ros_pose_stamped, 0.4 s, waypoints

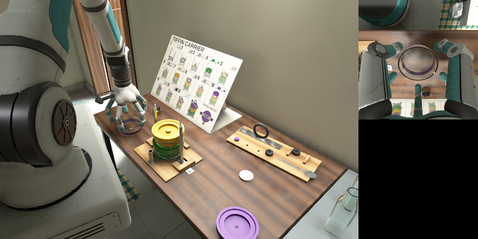R 309 462 821, 0 0 -100, 67 74 0, 111, tips 0 -64 147, 60 -20 147, 38 51 147, -38 51 147, -60 -20 147. Base. Camera 132 -368 1384, 35 74 -57, 89 -45 -3
pose: {position: {x: 0.3092, y: 0.4621, z: 0.8211}, orientation: {x: -0.358, y: -0.934, z: 0.002, w: 0.001}}
gripper: {position: 0.1111}
thumb: {thumb_x: 0.0000, thumb_y: -0.0635, thumb_z: 0.1467}
index: {index_x: 0.0604, index_y: -0.0200, index_z: 0.1468}
middle: {middle_x: 0.0376, middle_y: 0.0512, middle_z: 0.1466}
ring: {ring_x: -0.0375, ring_y: 0.0513, ring_z: 0.1467}
little: {little_x: -0.0602, little_y: -0.0199, little_z: 0.1467}
base: {forward: 0.0000, left: 0.0000, turn_left: 0.000}

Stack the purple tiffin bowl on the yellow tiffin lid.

pose: {position: {x: 0.3090, y: 0.4619, z: 0.7964}, orientation: {x: -0.358, y: -0.934, z: 0.000, w: 0.000}}
gripper: {position: 0.1114}
thumb: {thumb_x: 0.0000, thumb_y: -0.0631, thumb_z: 0.1467}
index: {index_x: 0.0608, index_y: -0.0201, index_z: 0.1468}
middle: {middle_x: 0.0371, middle_y: 0.0513, middle_z: 0.1465}
ring: {ring_x: -0.0370, ring_y: 0.0514, ring_z: 0.1466}
little: {little_x: -0.0606, little_y: -0.0199, little_z: 0.1467}
